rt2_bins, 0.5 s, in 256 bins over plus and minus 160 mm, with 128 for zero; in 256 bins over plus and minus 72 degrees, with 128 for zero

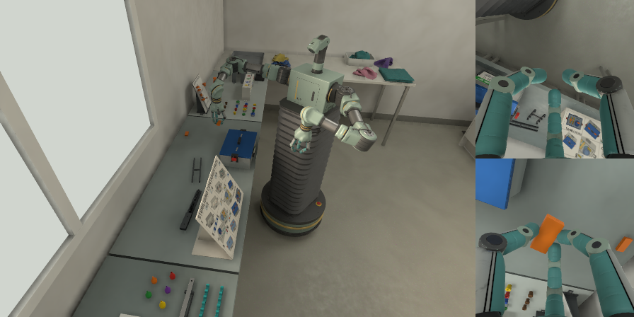R 438 -450 156, 0 0 -100, 46 -89 0, 20, tips 0 -30 149, 10 6 147, -10 6 147. L 398 182 238, -4 -14 -99, -4 99 -14, 24, tips 0 20 147, 18 -10 147, -18 -10 147. Base. Camera 1508 798 1143, -56 -55 -63, -71 71 2

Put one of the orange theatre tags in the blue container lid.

0 104 221 131 128 128 138 246 128 128 128 128 128 128 128 128 128 128 128 128 128 128 128 212 128 128 128 128 128 128 128 128 128 128 128 128
